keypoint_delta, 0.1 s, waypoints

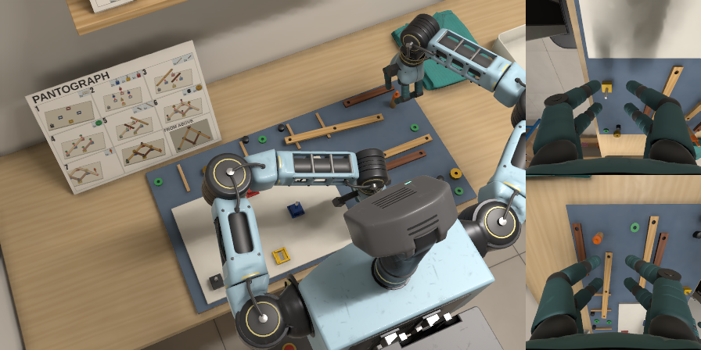R 340 1269 860, -1 100 -1, 39 0 -92, 31, tips 19 -24 131, 19 24 131, -19 23 131, -19 -23 131. L 246 1310 560, 15 99 6, -38 0 92, 33, tips 19 25 131, 19 -25 131, -19 -24 131, -19 24 131. Base. Camera 2242, -1 90 44, 100 1 0

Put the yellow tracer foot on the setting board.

R536494536504501499500501507t500500500i500500500m500499499r500501499 L557516506510498499506499507t500500500i500500500m500500500r500500500 B500500500
